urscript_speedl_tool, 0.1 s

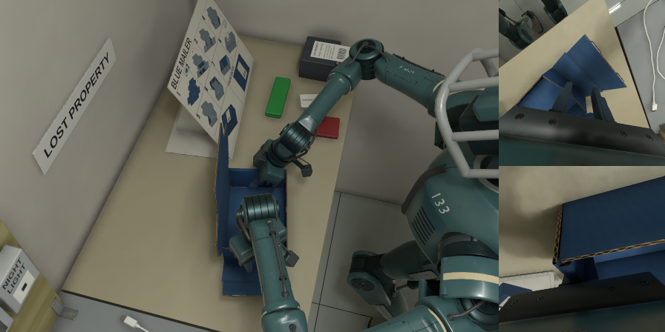R 13 1126 786, -46 89 2, -3 0 -100, 9. L 17 1021 502, -1 100 1, -85 0 -53, 36. Base. Camera 1150, 0 80 60, 100 0 0

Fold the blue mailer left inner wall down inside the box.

speedl(in_tool([0.000, 0.001, 0.010, -0.01, -0.03, 0.00]), a=5) # right
rq_move(240) # right
speedl(in_tool([0.052, 0.043, -0.029, 0.00, -0.01, -0.70]), a=5) # left
rq_move(200) # left
set_base([0.000, 0.000, 0.00])
